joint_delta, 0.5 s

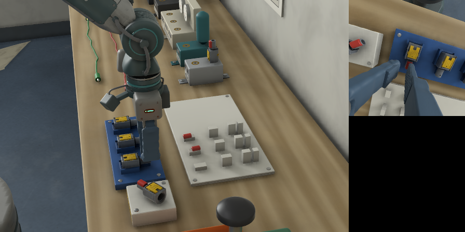R joints -11 13 121 0 47 1, 447 80 52, -1 0 -100, -18 98 0, 16. Torso joints 19. Base. Camera 525 -846 681, -2 86 -51, 100 0 -5

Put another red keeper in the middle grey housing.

R475555392499550530504 B500500500
